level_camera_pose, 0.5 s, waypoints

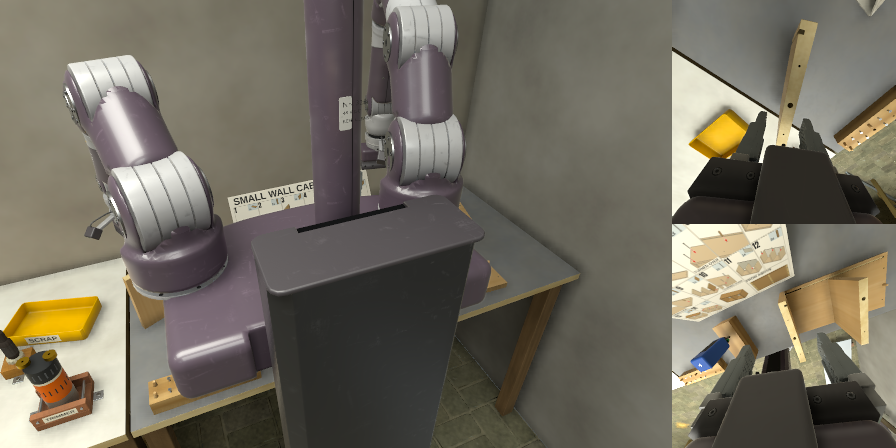R 97 535 915, 0 100 0, 99 0 17, 90. L -490 659 808, -1 100 0, 75 1 -67, 48. Base. Camera 1659, -1 57 82, 100 2 0
R524634479500600500599500517090 L377665452499600500575501433048 B500500500

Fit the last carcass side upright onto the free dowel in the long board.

L378682451500600500575500433048
